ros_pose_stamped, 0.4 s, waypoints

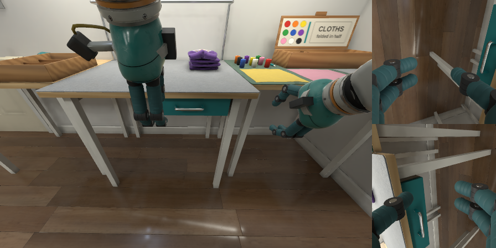R 497 -247 791, 75 -2 -67, -67 1 -75, 50, tips 0 -34 145, 12 33 147, -12 33 147. L 423 54 855, 38 -1 -92, 92 -1 38, 40, tips 0 29 146, 12 -28 146, -12 -28 147. Base. Head 0 35. Camera 190 0 977, 82 0 -57, 0 -100 0
right_pose: {position: {x: 0.4967, y: -0.2473, z: 0.7908}, orientation: {x: -0.639, y: 0.652, z: -0.292, w: 0.285}}
right_gripper: {position: 0.0504}
right_thumb: {thumb_x: 0.0000, thumb_y: -0.0344, thumb_z: 0.1454}
right_index: {index_x: 0.0115, index_y: 0.0330, index_z: 0.1470}
right_middle: {middle_x: -0.0115, middle_y: 0.0333, middle_z: 0.1471}
left_pose: {position: {x: 0.4234, y: 0.0537, z: 0.8548}, orientation: {x: 0.698, y: 0.689, z: 0.136, w: 0.138}}
left_gripper: {position: 0.0405}
left_thumb: {thumb_x: 0.0000, thumb_y: 0.0295, thumb_z: 0.1458}
left_index: {index_x: 0.0115, index_y: -0.0282, index_z: 0.1465}
left_middle: {middle_x: -0.0115, middle_y: -0.0280, middle_z: 0.1466}
base: {forward: 0.0000, left: 0.0000, turn_left: 0.000}
head: {pan: 0.000, tilt: 0.612}

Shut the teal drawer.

finished: true
